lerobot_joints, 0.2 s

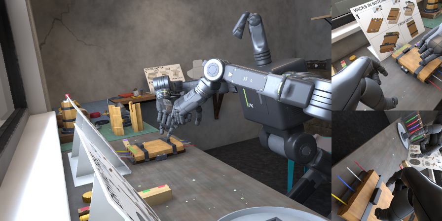R joints 94 41 -74 108 94 -60 -39, 501 -45 81, 36 7 -93, -13 99 2, 37, tips 16 10 124, 15 81 125, 6 43 74, -10 40 66, -22 40 59. L joints 104 63 -73 120 90 -64 54, 472 148 152, -11 -40 -91, -97 26 0, 35, tips 15 -12 124, 15 -82 126, 6 -43 74, -10 -40 66, -22 -39 59. Torso joints 171. Base. Camera 793 1083 390, -26 -95 -18, -95 28 -12
{"right_j1.pos": 94.4, "right_j2.pos": 41.0, "right_j3.pos": -73.8, "right_j4.pos": 108.3, "right_j5.pos": 94.0, "right_j6.pos": -60.0, "right_j7.pos": -38.8, "right_grip.pos": 38, "right_thumb_x.pos": 16.4, "right_thumb_y.pos": 10.3, "right_thumb_z.pos": 124.3, "right_index_x.pos": 15.4, "right_index_y.pos": 80.8, "right_index_z.pos": 125.1, "right_middle_x.pos": 6.1, "right_middle_y.pos": 43.4, "right_middle_z.pos": 73.8, "right_ring_x.pos": -9.8, "right_ring_y.pos": 40.2, "right_ring_z.pos": 65.8, "right_little_x.pos": -21.8, "right_little_y.pos": 39.6, "right_little_z.pos": 59.0, "left_j1.pos": 104.1, "left_j2.pos": 62.7, "left_j3.pos": -73.4, "left_j4.pos": 120.1, "left_j5.pos": 90.0, "left_j6.pos": -64.0, "left_j7.pos": 53.6, "left_grip.pos": 37, "left_thumb_x.pos": 15.2, "left_thumb_y.pos": -12.3, "left_thumb_z.pos": 124.4, "left_index_x.pos": 15.4, "left_index_y.pos": -81.7, "left_index_z.pos": 125.5, "left_middle_x.pos": 6.1, "left_middle_y.pos": -43.3, "left_middle_z.pos": 73.9, "left_ring_x.pos": -9.6, "left_ring_y.pos": -39.9, "left_ring_z.pos": 65.7, "left_little_x.pos": -21.5, "left_little_y.pos": -38.8, "left_little_z.pos": 59.3, "t1.pos": 170.5, "forward.pos": 0.0, "left.pos": 0.0, "turn_left.pos": 0.0}

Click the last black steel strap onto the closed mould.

{"right_j1.pos": 97.6, "right_j2.pos": 41.9, "right_j3.pos": -72.7, "right_j4.pos": 107.0, "right_j5.pos": 98.7, "right_j6.pos": -62.5, "right_j7.pos": -37.3, "right_grip.pos": 37, "right_thumb_x.pos": 15.8, "right_thumb_y.pos": 11.4, "right_thumb_z.pos": 124.3, "right_index_x.pos": 15.5, "right_index_y.pos": 81.3, "right_index_z.pos": 125.1, "right_middle_x.pos": 6.1, "right_middle_y.pos": 43.4, "right_middle_z.pos": 73.2, "right_ring_x.pos": -9.9, "right_ring_y.pos": 40.3, "right_ring_z.pos": 65.1, "right_little_x.pos": -21.5, "right_little_y.pos": 39.6, "right_little_z.pos": 58.3, "left_j1.pos": 104.0, "left_j2.pos": 62.7, "left_j3.pos": -73.5, "left_j4.pos": 120.1, "left_j5.pos": 90.0, "left_j6.pos": -63.9, "left_j7.pos": 53.7, "left_grip.pos": 37, "left_thumb_x.pos": 15.3, "left_thumb_y.pos": -12.4, "left_thumb_z.pos": 124.4, "left_index_x.pos": 15.5, "left_index_y.pos": -81.7, "left_index_z.pos": 125.5, "left_middle_x.pos": 6.1, "left_middle_y.pos": -43.3, "left_middle_z.pos": 74.0, "left_ring_x.pos": -9.7, "left_ring_y.pos": -40.7, "left_ring_z.pos": 65.0, "left_little_x.pos": -21.3, "left_little_y.pos": -38.8, "left_little_z.pos": 59.3, "t1.pos": 170.6, "forward.pos": -0.1, "left.pos": 0.1, "turn_left.pos": 0.0}
